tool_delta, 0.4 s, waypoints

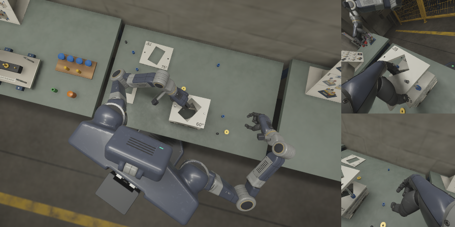R 407 987 73, -41 91 11, 26 0 96, 19, tips 15 23 124, 15 70 125, 7 43 74, -10 41 66, -22 39 60. L 50 1057 177, 1 100 -1, -84 2 54, 60, tips 16 -8 125, 23 -81 125, 6 -85 125, -10 -43 56, -22 -41 51. Base. Camera 1278, 0 99 11, 100 0 0

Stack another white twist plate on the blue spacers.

R500501500500500500499t500500500i500500500m500500500r500500500l500500500 L497500504498500500485t500466494i500517498m499517497r500501500l501500500 B500500500
